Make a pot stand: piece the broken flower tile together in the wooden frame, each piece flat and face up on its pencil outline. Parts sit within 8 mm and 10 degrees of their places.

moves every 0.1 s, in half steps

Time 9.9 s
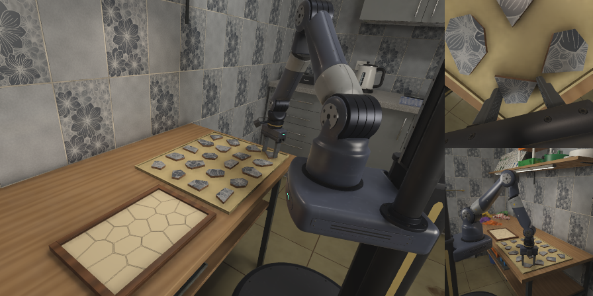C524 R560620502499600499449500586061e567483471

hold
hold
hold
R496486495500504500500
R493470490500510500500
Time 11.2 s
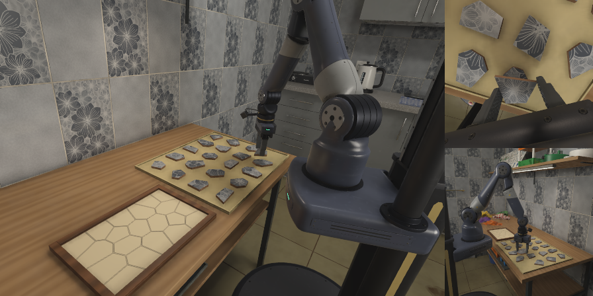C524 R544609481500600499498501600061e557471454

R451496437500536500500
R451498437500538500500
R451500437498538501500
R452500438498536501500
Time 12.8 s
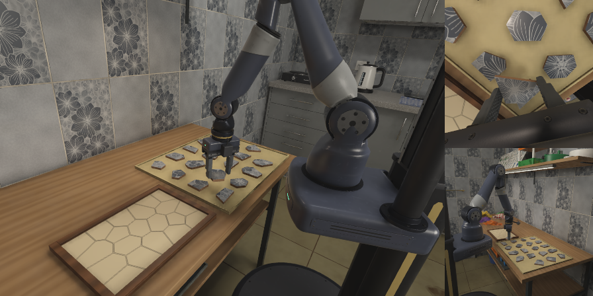C524 R501608427500600500589500545061e528469419

R455500439498538501500
R452500438498538501500
R453500440498536501500
R452500438500536500500
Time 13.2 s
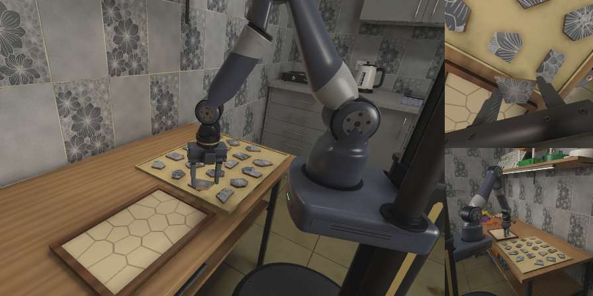C524 R491608414500600499598500519061e524471410

R454504438500538500500
R455506441498538501500
R466508454498534501500
R477512469500530500500
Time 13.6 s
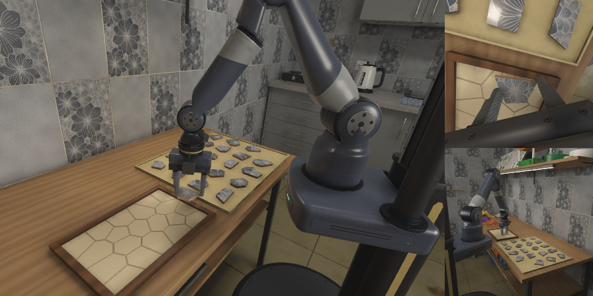C524 R481610401501600499600499492061e519475402

R488508483500518500500
hold
hold
hold
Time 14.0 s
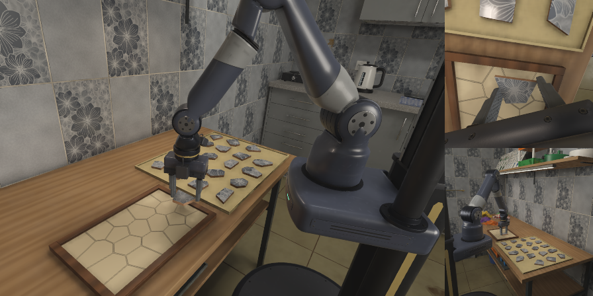C524 R479611399501600500599499484061e518476400

hold
hold
R503498503
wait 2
R501500502
hold
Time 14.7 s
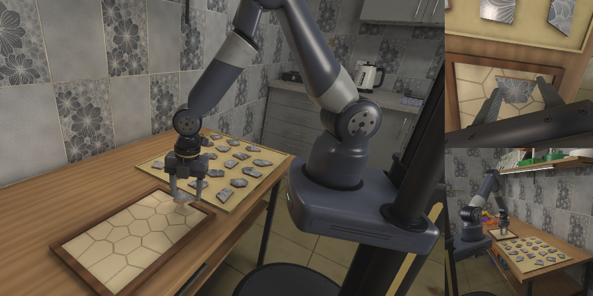C524 R480611399501600500599499484061e518476401

R503500501
R505510497
R507520497
R505526497
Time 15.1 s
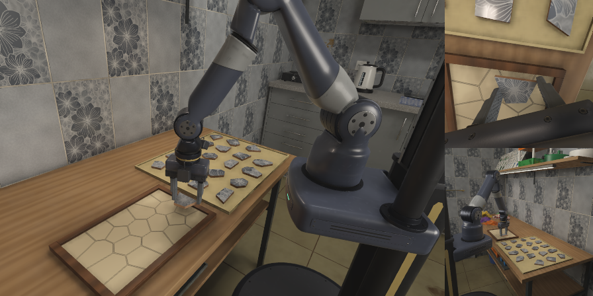C524 R480614399501600500599499484061e516478400

R503526501
R501522502
R501516502
R503508501
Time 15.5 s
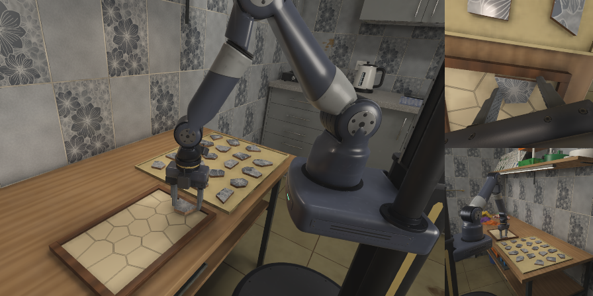C524 R481619399501600500599499484061e513481400

R503504503
hold
hold
hold
R501498502500500500510
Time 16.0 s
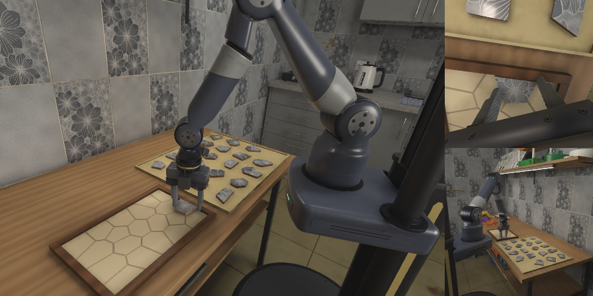C524 R481619399501600500599499484061e513482400

R501498502500500500507
hold
hold
R503492503500496500500
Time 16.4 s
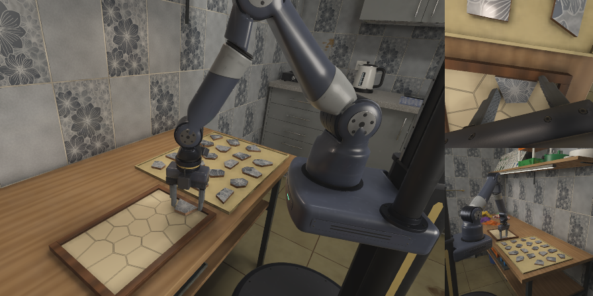C524 R481619399501600500599499484068e513482400

R505478506500492500500
R512468521501486502500
R521462541501478502500
R533464562500472500510
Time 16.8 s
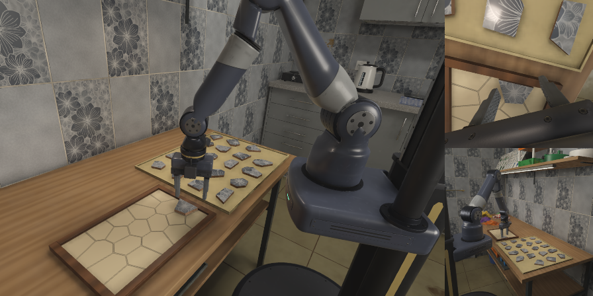C524 R483613404500600500600500494068e517477403

R540472578500470500500
R544482586500470500500
R545488587502470499500
R544492586502472499500
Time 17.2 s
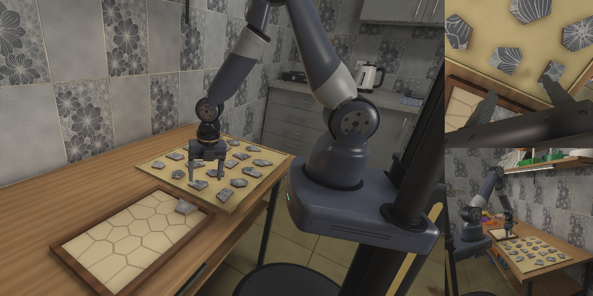C524 R493608424500600500598500520078e524472415

R544496586500472500500
R545500587500470500500
R543500588502470499500
R544500586502470499500
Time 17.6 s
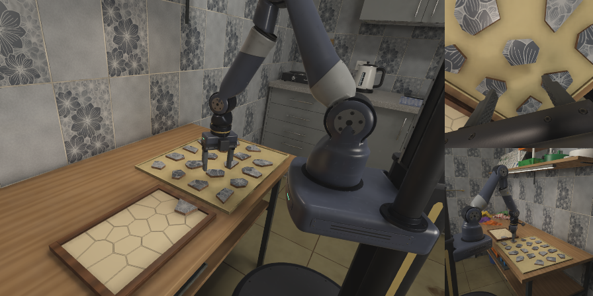C524 R501608440500600499593501538078e529471427

R545502587502470499500
R544506586502472499500
R545510587502470499500
R541516585500470500500
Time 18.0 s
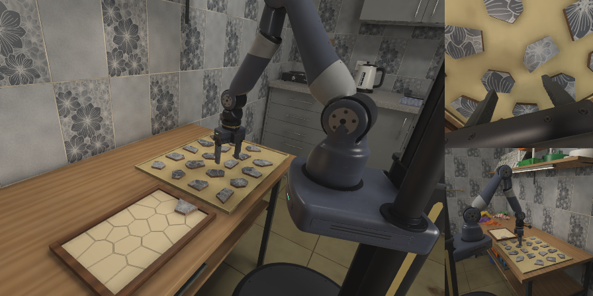C524 R510610459500600499582501557078e535472439

R539526579500470500500
R531532563502470499500
R519534536502470499500
R508526514502478499500
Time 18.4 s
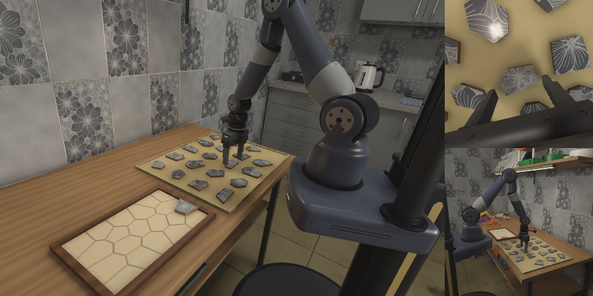C524 R517617472500600499566501576078e537478450

R503512503502490499500
hold
hold
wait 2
R499500498
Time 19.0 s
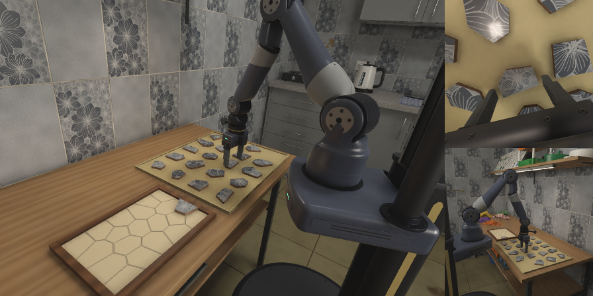C524 R517618472500600500564500577078e536479451

hold
hold
hold
R500506500500498500500
R500514500
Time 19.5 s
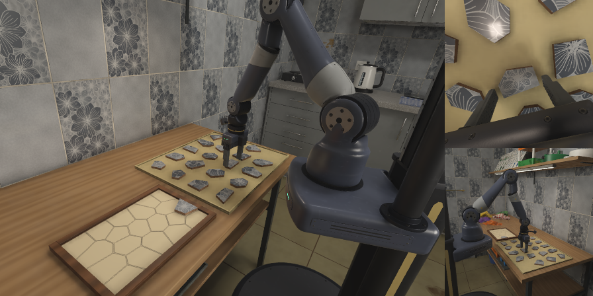C524 R517618472500600500563500577078e536480451

R500512500500498500500
hold
hold
R502498499500500500485
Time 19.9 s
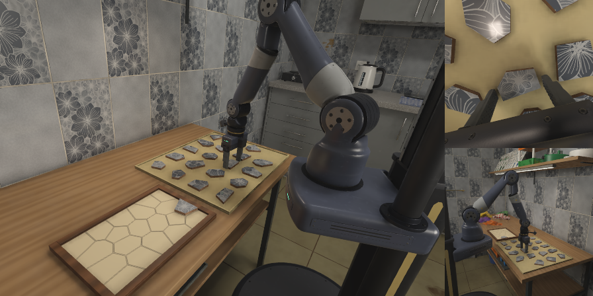C524 R517620472500600500563500578078e535481452

hold
hold
hold
R500498500
R498486496500500500494
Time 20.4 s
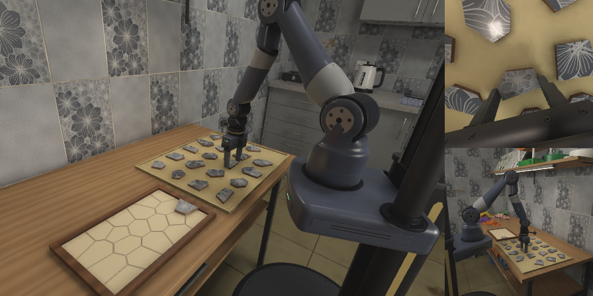C524 R517620472500600500563500578068e535481452

R497472488
R491462467
R484460446
R476466423
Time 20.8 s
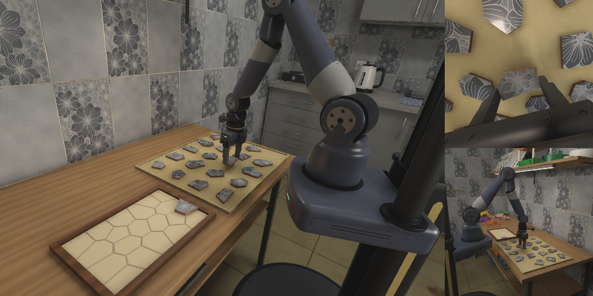C524 R515613466500600500563500578068e536475445

R471476408
R467484400
R467490399
R466496397
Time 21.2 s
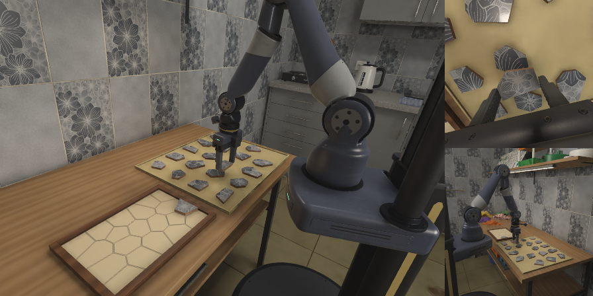C524 R508609445501600500563499578068e532470430

R468500396498502501500
R467500399
R466500397
R467500399
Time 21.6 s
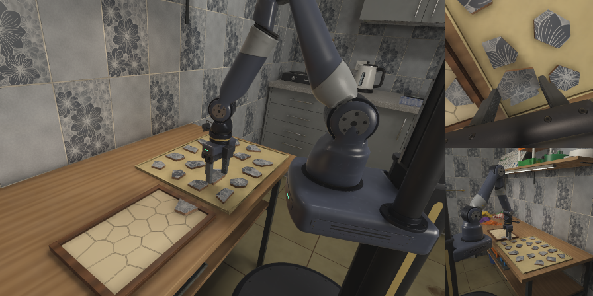C524 R500609423501600500563499577068e527470416

R468500396
R466504397
R466506401
R468510407
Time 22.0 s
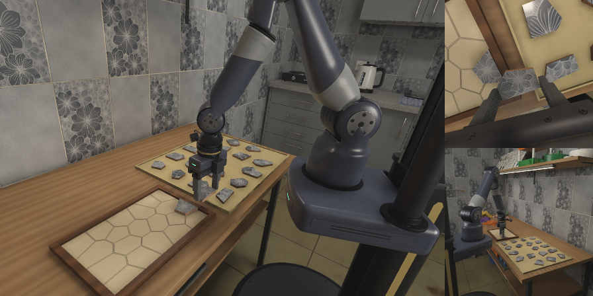C524 R493610401501600501563499577068e523472401

R474516419
R482522442
R488522464
R495514485
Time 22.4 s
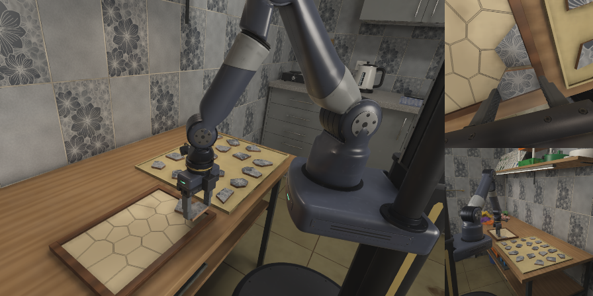C524 R489613388501600500563499577068e519476392

hold
hold
R501498502
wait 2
R502498504
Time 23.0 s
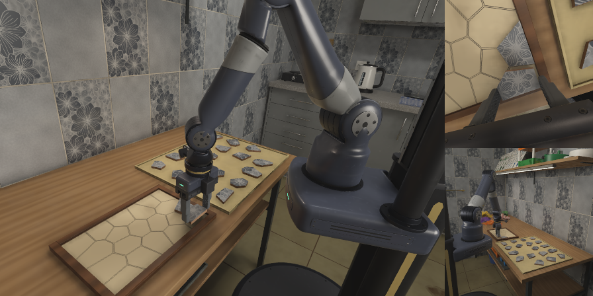C524 R488615387501600500563500577068e518477392

hold
hold
hold
R503504501
R503510501
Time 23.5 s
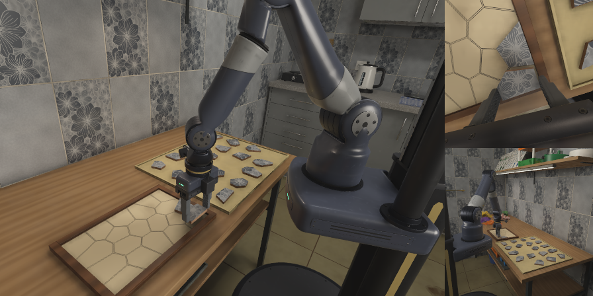C524 R488615387501600500563500577068e518477392

R502516499
R501520502
R504514505
R507506506
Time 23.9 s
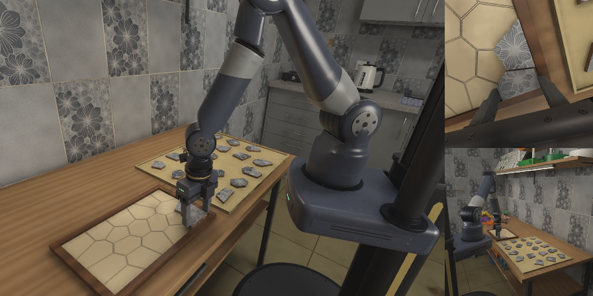C524 R489619388501600500563500577068e515480392

hold
R503500503
hold
hold
R503500501500500500510
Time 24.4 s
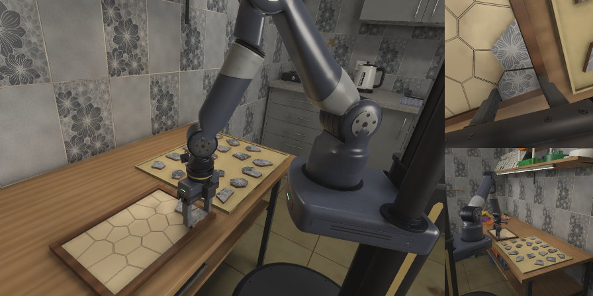C524 R489619388501600500563500577068e515480392

R503500501500500500507
hold
hold
R501496502
R503484503501504502500
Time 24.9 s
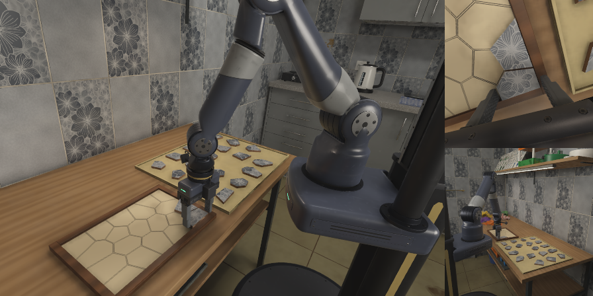C524 R489619388501600500563499577075e515480392

R507472510501510502500
R518464529500512500500
R531462549500514500500
R543470564500514500500
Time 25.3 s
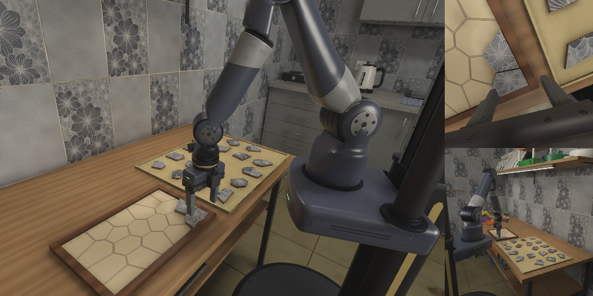C524 R492613392500600500569500573075e521473396

R548484570500512500500
R547496573500512500500
R548504575500514500500
R546516571500514500500
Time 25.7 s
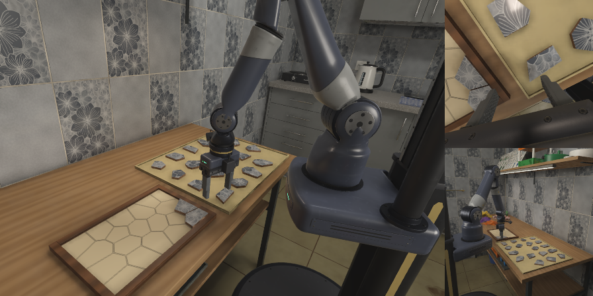C524 R503610410500600500577500564075e525470408

R543524564500514500500
R530532546500514500500
R515532524502512499500
R506520508
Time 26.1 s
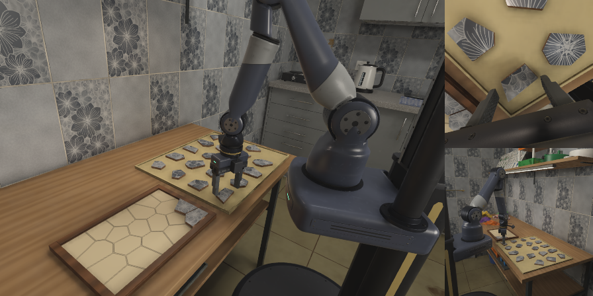C524 R510617419500600500583500556075e522474417

R501506502500502500500
hold
hold
R503508501500502500500
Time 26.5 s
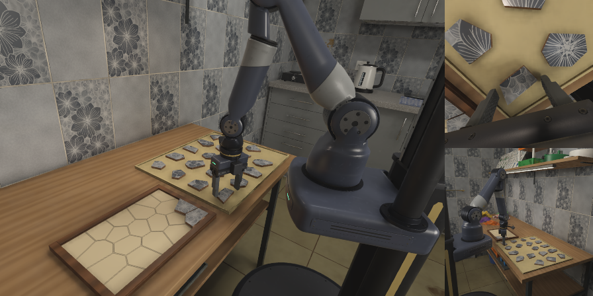C524 R510618420500600500583500555075e521475417

R503516501500504500500
R501512502500504500500
hold
hold
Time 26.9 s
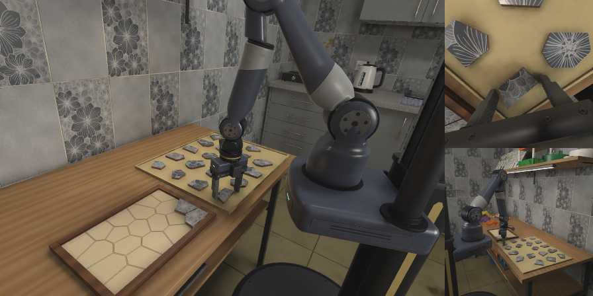C524 R510620420500600500585500553075e519477418

R503498501500500500485
hold
hold
R500500500
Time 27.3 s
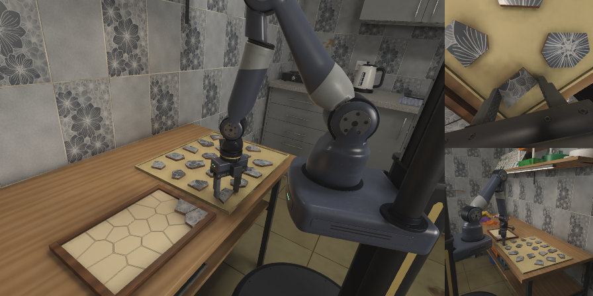C524 R510620420500600500585500553065e519477418

R500498500
R497486499500496500494
R493472499500488500500
R483464497500476500500
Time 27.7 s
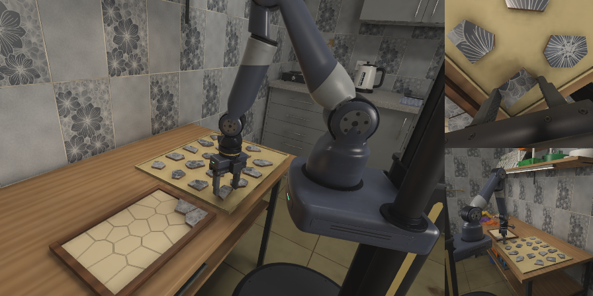C524 R509616420500600500581500558065e521474417

R472466495500466500500
R461470496500462500500
R456478496500462500500
R453484493500462500500
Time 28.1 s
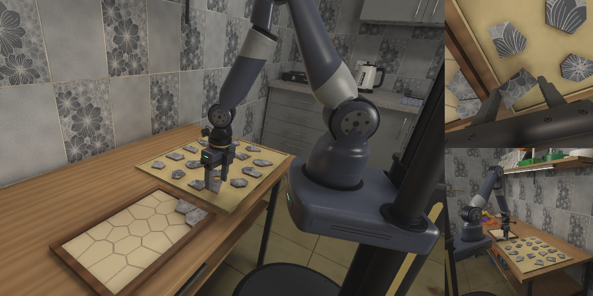C524 R500610419501600500562500579065e525471414

R453488493500462500500
R451492494500460500500
R451494494500462500500
R451496494501462502500
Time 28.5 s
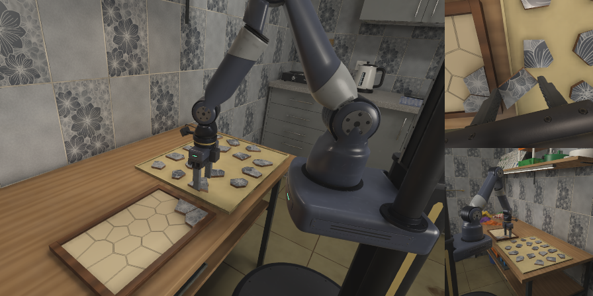C524 R490609417501600500539500592065e523472412

R451498494501462502500
R451498494500462500500
R451498494500462500500
R451500494500460500500
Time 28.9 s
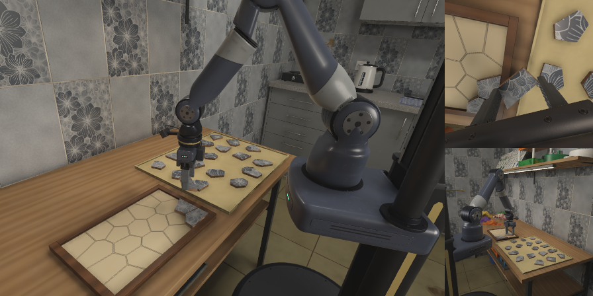C524 R478609416500600500508500600065e519475410

R451502494500462500500
R451504494498462501500
R451504494499462503500
R454506495501462502500
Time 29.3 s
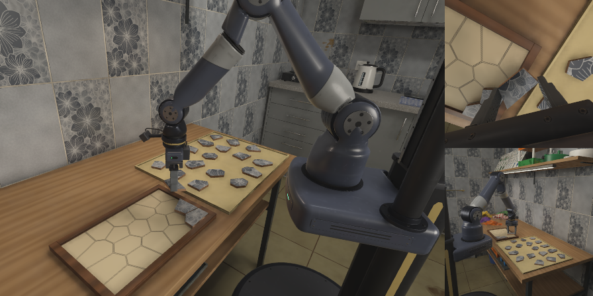C524 R467610414500600500479500598065e514480409

R455510494500462500500
R463518495500466500500
R472524497500470500500
R488516499501482502500
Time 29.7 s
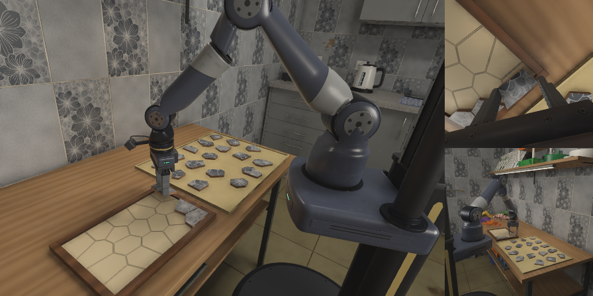C524 R459615413501600500456500590065e509486409

hold
hold
R501498502500500500500
hold
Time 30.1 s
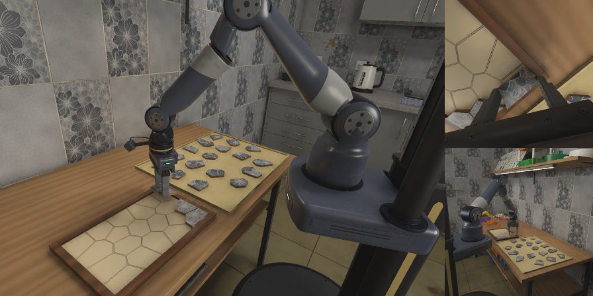C524 R459615413500600500455500589065e509487409

hold
R502504499
R499510498
R499516498
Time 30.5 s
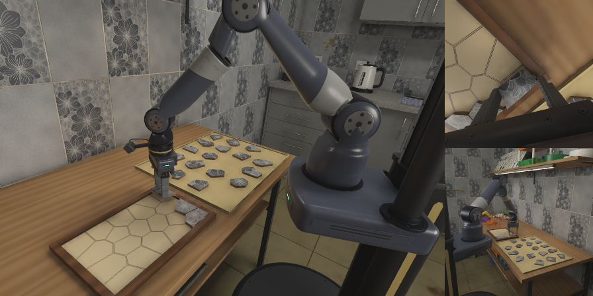C524 R459616413500600500455500589065e508488409

R500518500
R502514504
hold
R502498504
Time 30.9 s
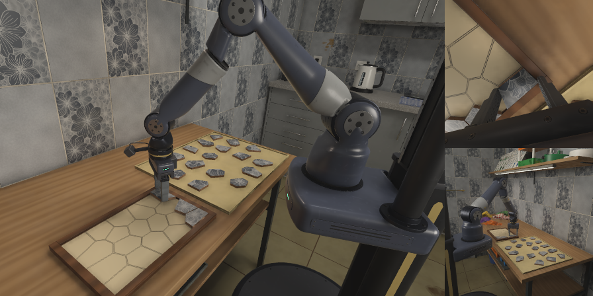C524 R459619413500600500455500589065e506490409

hold
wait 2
R503500501499498498510
R503500501499498498507
R503498501500500500500
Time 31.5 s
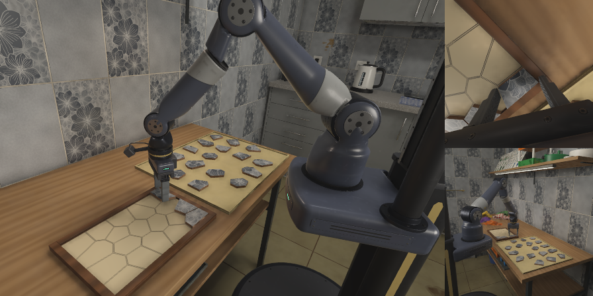C524 R459619414501600500454501589069e506490409

hold
R503492501500504500500
R506478504500508500500
R519466513500512500500
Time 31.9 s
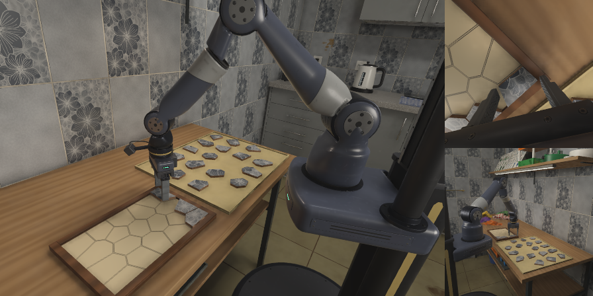C524 R459617414501600500457500590072e507488409

R539462528500516500500
R558466544498518501495
R574472556498518501500
R584480563500520500500
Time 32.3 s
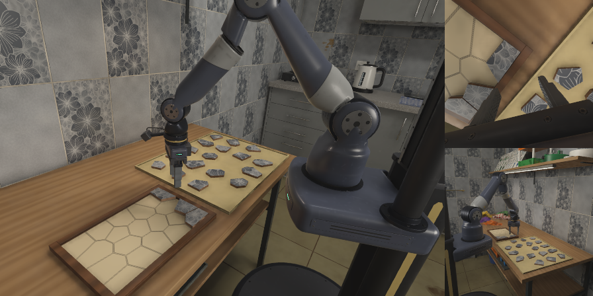C524 R471610423500600499469501595067e515480415

R585490565502520499500
R587494566500518500500
R587496566500518500500
R584500563502518499500
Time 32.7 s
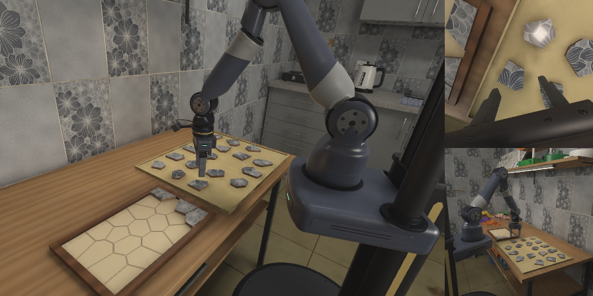C524 R487608435500600499481501598067e524474423

R585500565502520499500
R587500566500520500500
R587500566500518500500
R587500566500518500500
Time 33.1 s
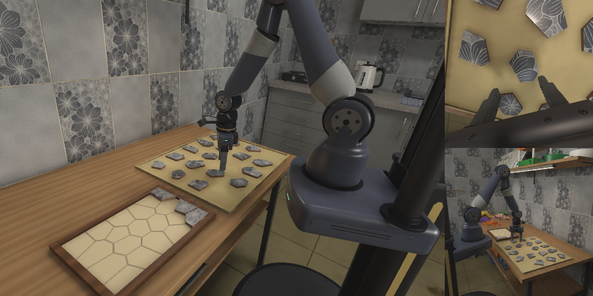C524 R508609450500600499497501600067e533471434

R585498565501518497500
R585500565501520497500
R584502563502520499500
R584506563500518500500
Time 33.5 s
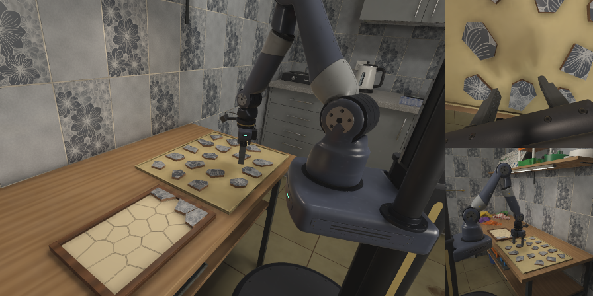C524 R526609464500600499512501599067e544470444

R585510565500518500500
R579516561502518499500
R572524555501518497500
R554530541501518497500
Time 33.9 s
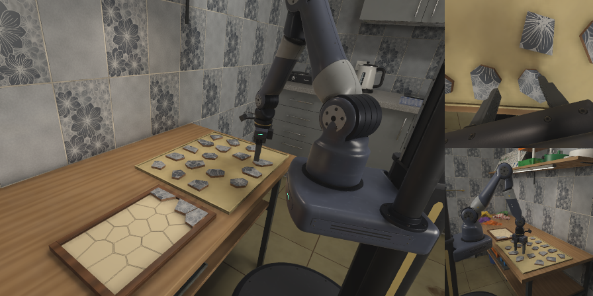C524 R542611476499600499524501597067e554473455

R531534525502518499500
R514528511500516500500
R503512503
hold
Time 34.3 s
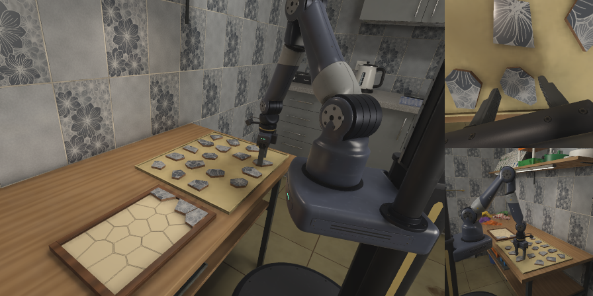C524 R548618481500600499536501593067e556477461

hold
R500500500
hold
R500504500
R500512500
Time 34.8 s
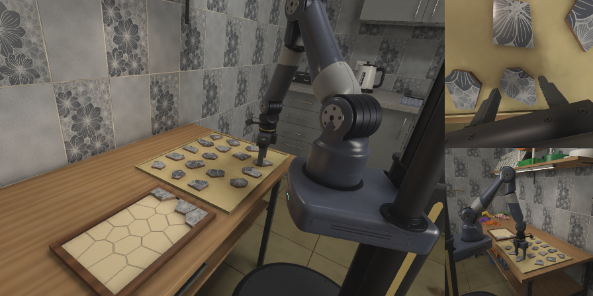C524 R548618481500600499536501593067e556477462

R499512498
R499506498
hold
R500500500502500499485
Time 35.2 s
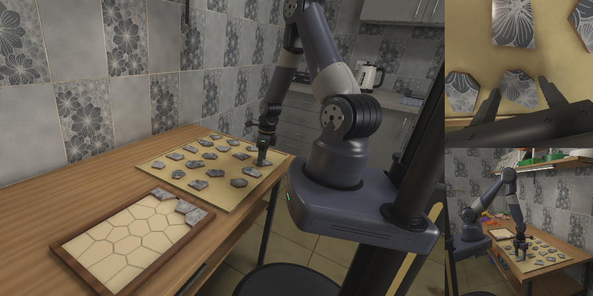C524 R548620481500600499536501593067e555479463

hold
hold
hold
hold
